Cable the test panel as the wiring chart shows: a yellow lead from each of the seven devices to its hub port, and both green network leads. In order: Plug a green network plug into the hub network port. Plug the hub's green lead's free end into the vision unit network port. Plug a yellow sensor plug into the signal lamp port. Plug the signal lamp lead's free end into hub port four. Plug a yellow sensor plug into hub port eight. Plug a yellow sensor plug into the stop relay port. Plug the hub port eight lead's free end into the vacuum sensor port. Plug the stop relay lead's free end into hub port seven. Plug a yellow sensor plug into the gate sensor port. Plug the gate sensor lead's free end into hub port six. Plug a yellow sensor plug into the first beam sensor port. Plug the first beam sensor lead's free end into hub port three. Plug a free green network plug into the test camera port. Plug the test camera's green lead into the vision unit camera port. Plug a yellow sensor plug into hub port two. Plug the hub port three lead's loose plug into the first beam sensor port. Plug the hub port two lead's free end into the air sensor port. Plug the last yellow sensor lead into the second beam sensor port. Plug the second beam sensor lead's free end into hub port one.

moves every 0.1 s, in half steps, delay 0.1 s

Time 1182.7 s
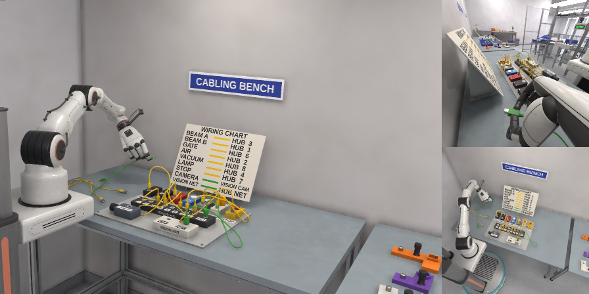C513 R423642761549586515530500404002t524550654i526581657m509565587r485562577l468561571e365560683

R503496496
hold
hold
R501498496
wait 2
B497498500
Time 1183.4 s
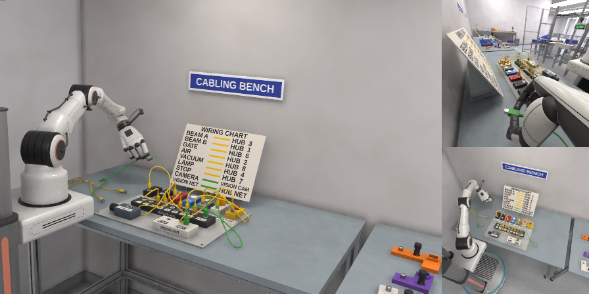C513 R423642760549586515530500404002t524550654i526581657m509564588r486562579l468560571e365559683

B487494500
B473488500
Rt502511495i502488493m500500501l501499501 B460482500
Ri502488494 B451478500
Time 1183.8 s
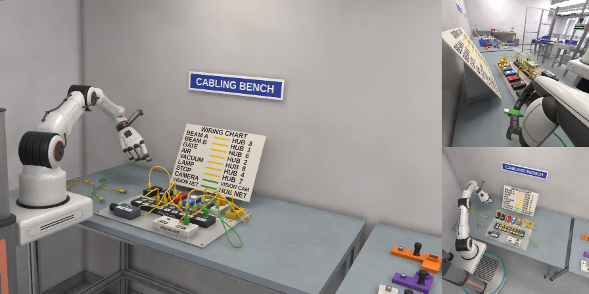C513 R422642755549586515529499404002t524550654i526581657m509564588r486562579l468560571e365559676

Rt502510495i502489494 B448477499
B449478499
B454480500
B462483500
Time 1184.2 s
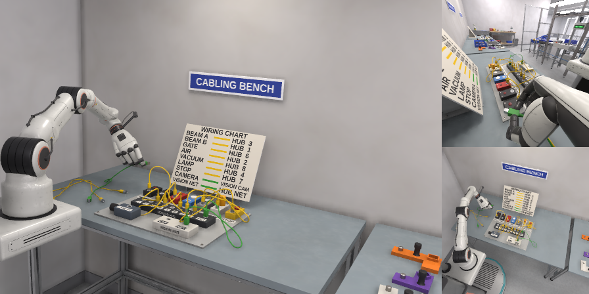C513 R420641730549586515529500404002t525549654i526581657m509564589r486562579l469559572e362559653

B474488500
B488495500
hold
Rt501512495i502488494
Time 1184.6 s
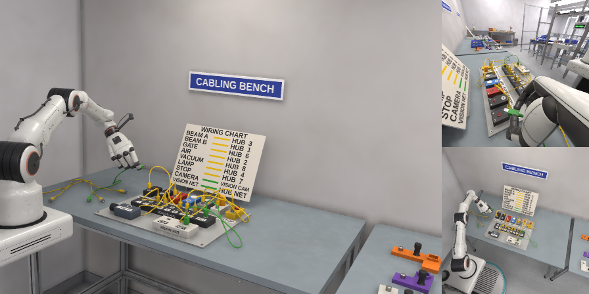C513 R419641717549586515530500405002t525549654i526581657m509564589r486562579l469559572e361559640

Rt501510496i502489495
Ri502489494
hold
hold
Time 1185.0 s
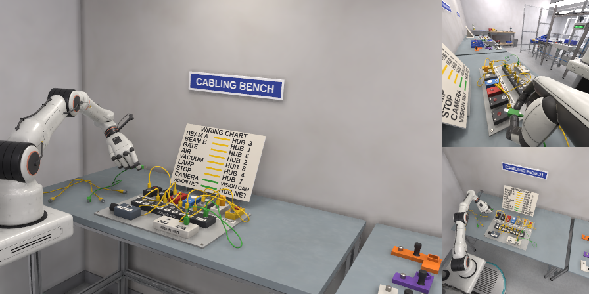C513 R419642718549586515529500404002t525549654i526581657m509564589r486562579l469559572e361559640

hold
R501496492496496501500
R502492484490490501500
R502488474484484502500t502512495i503488493
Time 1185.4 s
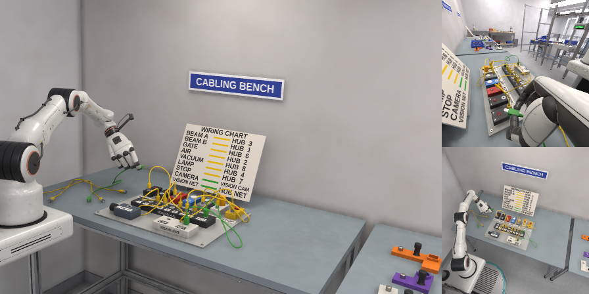C513 R418642718549586514531499405002t525549654i526581657m509564589r486562579l469559572e361559640

R501488466477478503500t502514494i503486492
R502484456469472504500t502516493i503484491
R503480450461466504500t502518491i503482489
R504478446457464504500t503521490i504480488
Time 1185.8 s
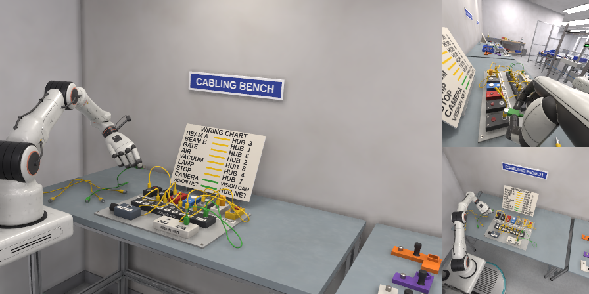C513 R419639711545589508546484413002t525549654i526581657m509564589r486562579l469559572e360551637

R504480446457462504500t503523488i505478486
R502480446457462504500
R502480444457462502500
R504480444457462502500
